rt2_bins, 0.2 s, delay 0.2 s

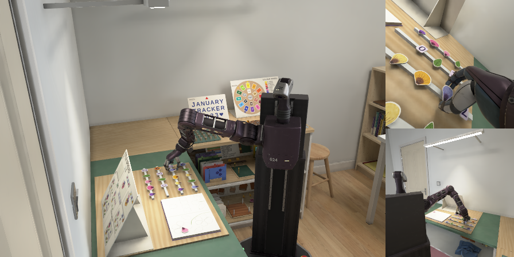R 40 -580 839, 6 1 -100, 51 -86 2, 35, tips 12 15 104, 20 63 105, 5 63 105, -8 34 53, -18 34 48. Base. Camera 1697 -6 1819, -89 -24 -39, -25 97 -3

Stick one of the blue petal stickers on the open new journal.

0 136 130 136 128 128 133 191 128 128 128 128 128 128 128 128 128 128 128 128 128 128 128 128 128 128
